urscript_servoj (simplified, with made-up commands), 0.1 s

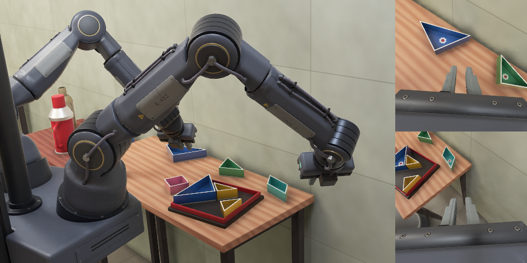R joints 67 34 12 83 33 59 60, 421 -526 842, 54 46 -70, 64 -77 0, 16. L joints -25 66 7 93 81 -53 128, 571 1 777, 64 24 -73, 35 -94 0, 16. Torso joints 454. Camera -597 -1005 1375, 73 59 -34, 61 -79 -7
right: servoj([1.1726, 0.5936, 0.2068, 1.4497, 0.5681, 1.0303, 1.0527])
right: rq_move(218)
left: servoj([-0.4386, 1.1449, 0.1272, 1.6165, 1.4114, -0.9248, 2.2265])
left: rq_move(217)
set_torso([0.454])

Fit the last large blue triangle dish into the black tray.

left: servoj([-0.3868, 1.1570, 0.1089, 1.5364, 1.4987, -0.9685, 2.2108])
